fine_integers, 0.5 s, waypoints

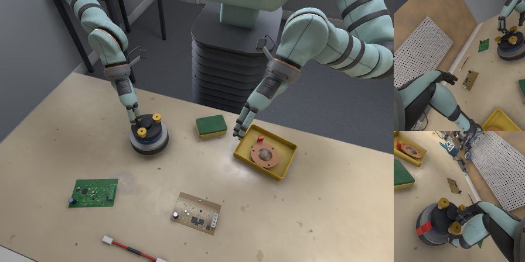R 528 -184 861, 0 -1 -100, 80 60 -1, 30, tips 12 18 104, 18 61 105, 3 61 106. L 514 131 953, 1 0 -100, -93 35 -1, 81, tips 13 16 100, 18 -95 101, 3 -95 102. Base. Camera 851 103 1353, -54 -17 -82, -32 95 2
52775,-18446,86108,-14032,-28106,110,3004,1207,1824,10394,1822,6072,10532,329,6104,10553,51435,13111,95299,-17803,25797,-124,8060,1278,1630,9964,1786,-9510,10095,308,-9533,10191,0,0,0

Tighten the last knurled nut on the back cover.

52884,-18371,86231,-10378,-29623,-9,3016,1168,1779,10397,1822,6085,10532,331,6111,10549,51442,13132,95296,-17803,25797,-119,8045,1272,1631,9962,1777,-9566,10035,309,-9537,10185,-9,-5,-5
